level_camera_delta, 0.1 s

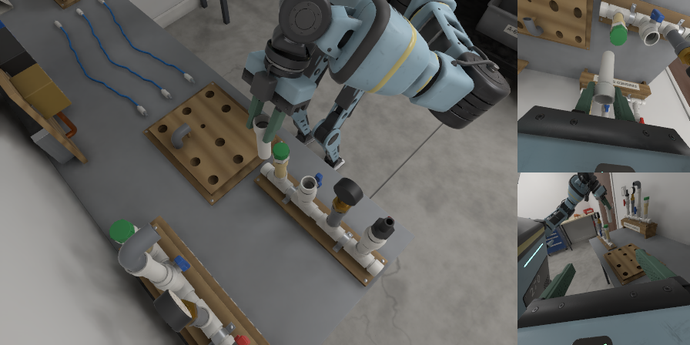R -219 490 872, 43 18 -88, -90 1 -44, 110. L -19 486 332, -32 90 -31, 69 -1 -73, 33. Base. Camera 1637, -4 89 45, 100 5 0

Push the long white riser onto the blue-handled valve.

R500500500 L547492479500500500467 B500500500
